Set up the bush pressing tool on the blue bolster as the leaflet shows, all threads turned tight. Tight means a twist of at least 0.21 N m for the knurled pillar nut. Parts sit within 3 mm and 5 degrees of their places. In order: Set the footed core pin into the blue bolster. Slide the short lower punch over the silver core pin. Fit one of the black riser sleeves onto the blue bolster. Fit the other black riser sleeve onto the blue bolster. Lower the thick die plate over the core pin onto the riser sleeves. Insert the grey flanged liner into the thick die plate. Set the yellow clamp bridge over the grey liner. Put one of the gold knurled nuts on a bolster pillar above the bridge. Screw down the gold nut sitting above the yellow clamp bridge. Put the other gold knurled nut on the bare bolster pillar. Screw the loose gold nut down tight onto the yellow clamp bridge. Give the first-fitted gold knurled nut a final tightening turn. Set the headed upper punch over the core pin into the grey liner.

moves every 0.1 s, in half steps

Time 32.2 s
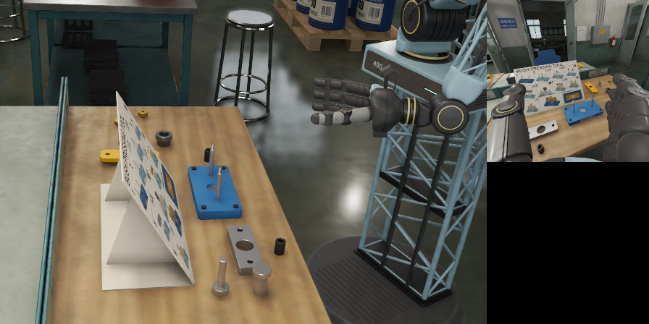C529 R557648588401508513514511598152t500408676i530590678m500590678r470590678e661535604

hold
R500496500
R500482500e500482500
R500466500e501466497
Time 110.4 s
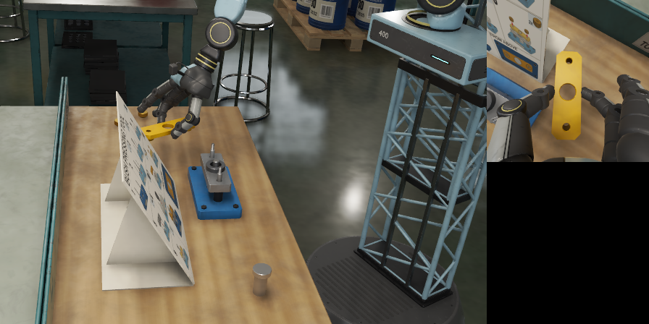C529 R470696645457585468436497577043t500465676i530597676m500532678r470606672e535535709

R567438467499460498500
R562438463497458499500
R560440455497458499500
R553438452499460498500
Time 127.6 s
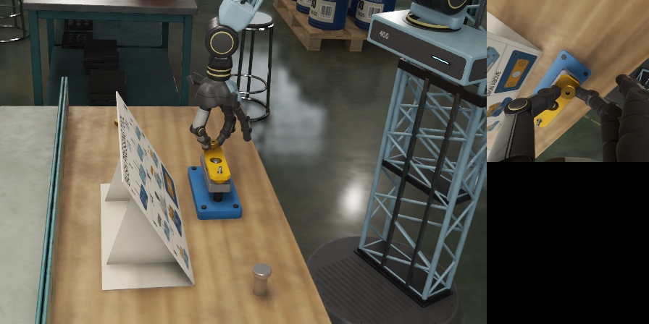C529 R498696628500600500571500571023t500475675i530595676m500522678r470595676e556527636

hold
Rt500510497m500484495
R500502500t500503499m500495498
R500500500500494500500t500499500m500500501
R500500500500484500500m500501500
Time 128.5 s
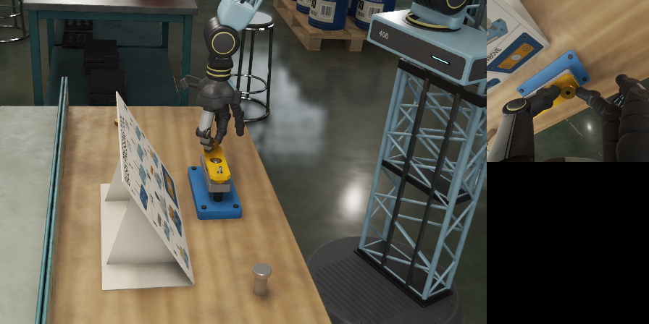C529 R498696628500600500536500593029t500473676i530595676m500525678r470595676e553526641

R500500500500400500500
R500500500498400501500t500498500i500512494m500503500r500512494
R502500499498400501500i500520489r500520489
R500498500500400500500i500520488r500520488
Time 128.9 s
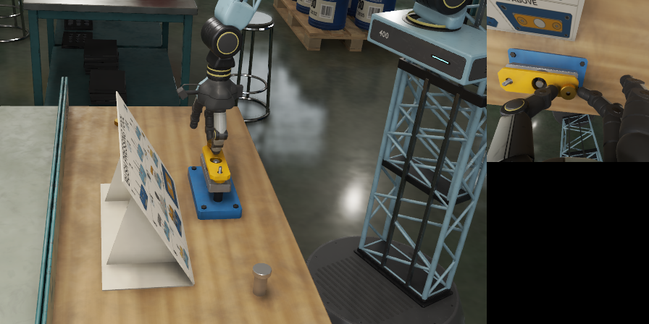C529 R498696628500600500465500594035t500470676i530605671m500528678r470605671e549526650

R501500502499400498500i500516489r500516489
R501500502499402498500i500511491r500511491e476506555
R499500503500402500500i500507494r500508494
R498500501500400500500i500504496
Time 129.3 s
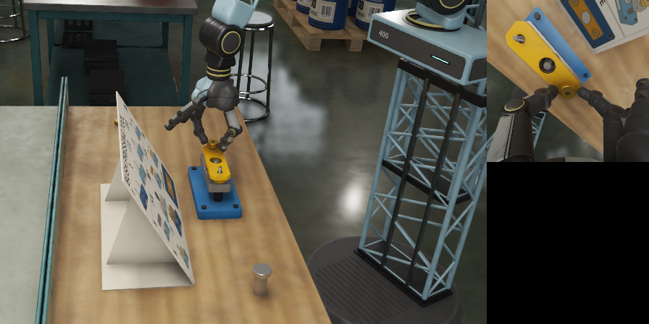C529 R498696628500600500411500546036t500470676i530622659m500529678r470622659e545526660

R500500500500400500500
R500500500499402498500r500501499e477512557
R500498500499402498500i500501499
R498500501500400500500
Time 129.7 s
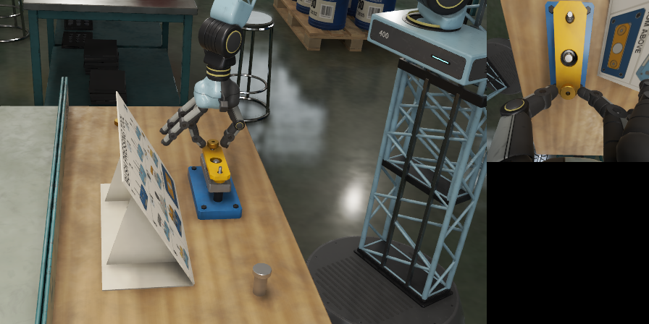C529 R498696628500600500403500475036t500470676i530624657m500529678r470624657e540528670

R500500500500400500500
R502500499500406500500e480518555
R500500500499426498500
R498500501497450499500
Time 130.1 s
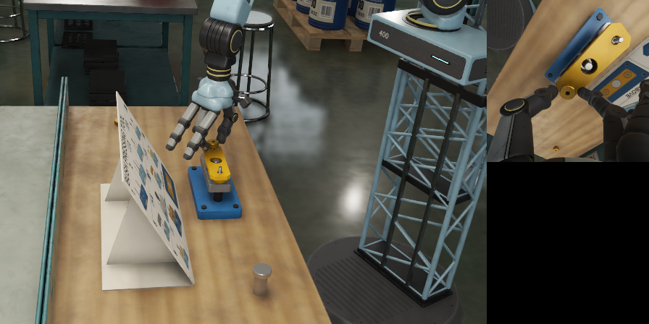C529 R498696628500600501439501421036t500470676i530624657m500529678r470625657e536532680

R500500500498470501500
R502500499500482500500
hold
R500500500500498500500
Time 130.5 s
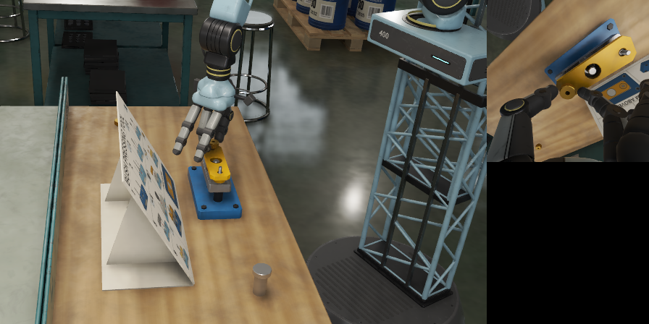C529 R498696628500600500453500412036t500470676i530624657m500529678r470625657e535533683

hold
hold
Rt500503500m500496500
Rt500505500m500495500
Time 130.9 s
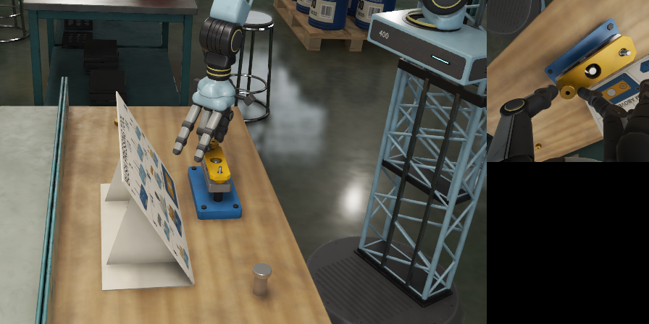C529 R498696628500600500453500412035t500470676i530624657m500528678r470625657e536532683

R500498500500502500500m500495500
R501498502500504500500t500505500m500495500
R498498501500512500500t500499500m500498500
R500500500500528500500t500506498i500498502m500489496r500497502
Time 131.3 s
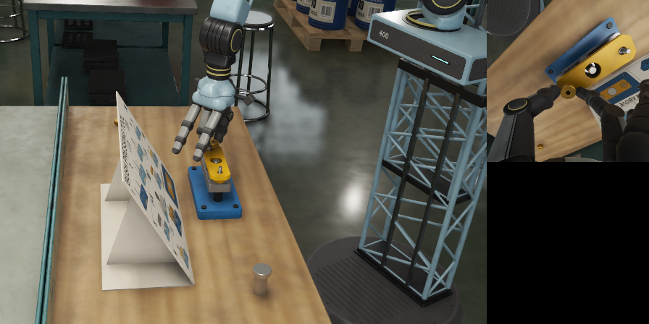C529 R498696628500600500449500414028t500474676i530624657m500524679r470625657e536532682

R500500500500560500500t500513495i500495505m500478491r500493506
R502500499500588500500t500519493i500493506m500471487r500493506
R500498500500602500500i500492506r500492506
R500498500500606500500t500518493i500492506r500492506
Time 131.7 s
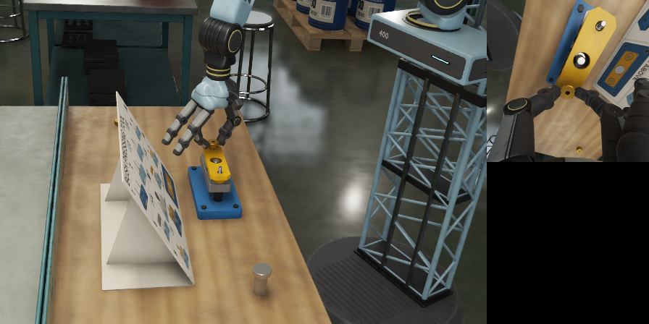C529 R498696628500600500411500454023t500475675i530617663m500522677r470617663e539529674

R502498499500606500500i500492506r500492506e519486453
R502498499500606500500i500492505r500492505
R500498500500606500500i500492505r500492505
R500498500502606499500i500492505r500492505
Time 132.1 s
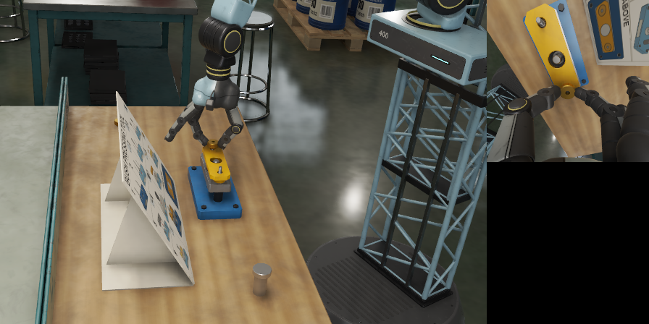C529 R498696628500600500405500530023t500475675i530608669m500522677r470607670e543527664

R500498500502604499500i500492505r500492505
R500498500500604500500i500492505r500492504
R500498500500604500500e520496454
R500498500500606500500
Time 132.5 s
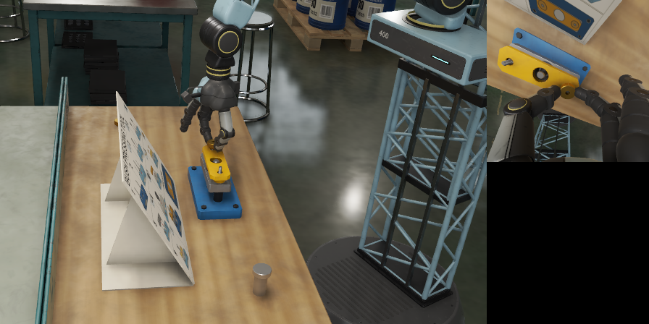C529 R498696628500600500444501583023t500475675i530600674m500522677r470599675e548526653

R500498500500606500500i500499500r500497501
R500498500503606501500e524500452
R500498500502604499500
R500498500500602500500i500498501
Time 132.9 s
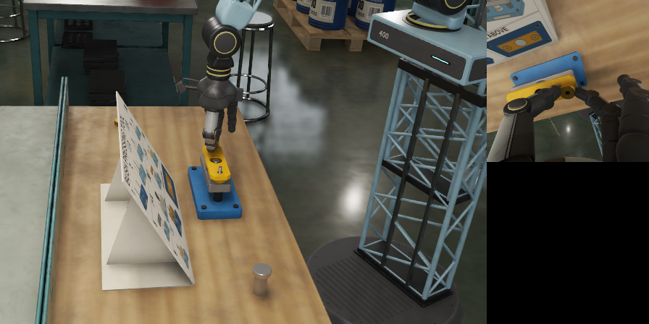C529 R498696628500600500527500596023t500475675i530598675m500522677r470595676e552526644

R500498500500590500500
R500498500501570502500
R500498500500540500500
R500498500500514500500
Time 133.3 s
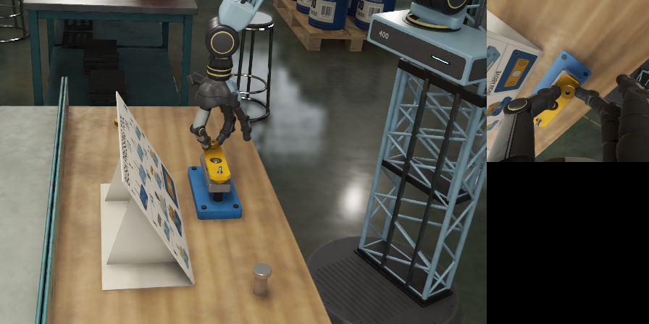C529 R498696628500600499571501570023t500475675i530596676m500522677r470595676e556527637

hold
hold
Rt500514495m500479492
R500498500500498500500t500505499m500493498
